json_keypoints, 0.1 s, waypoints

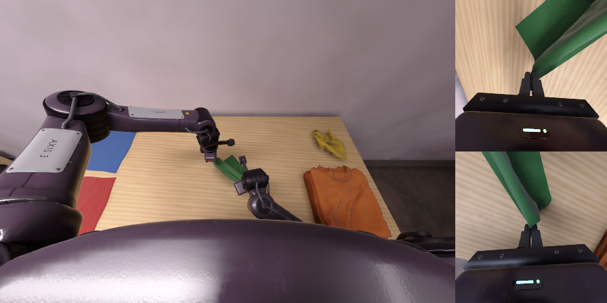R 344 -83 942, 24 0 -97, 39 -92 10, 3. L 499 70 944, 20 -1 -98, -98 0 -20, 4. Base. Head 0 58. Camera 124 -1 1590, 53 0 -85, 0 -100 0
{"right": {"points": [316.0, -82.6, 1058.8, 339.9, -72.4, 941.1, 348.8, -93.2, 943.3]}, "left": {"points": [475.5, 71.0, 1061.6, 487.3, 70.1, 941.6, 510.7, 70.1, 946.2]}, "base": [0.0, 0.0, 0.000], "head": [0.000, 1.014]}

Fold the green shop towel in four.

{"right": {"points": [298.9, -63.3, 1038.6, 321.7, -53.7, 920.7, 330.1, -73.8, 922.7]}, "left": {"points": [454.1, 90.2, 1038.5, 468.5, 90.0, 918.6, 493.8, 90.0, 924.5]}, "base": [0.0, -0.3, 0.000], "head": [0.007, 1.011]}
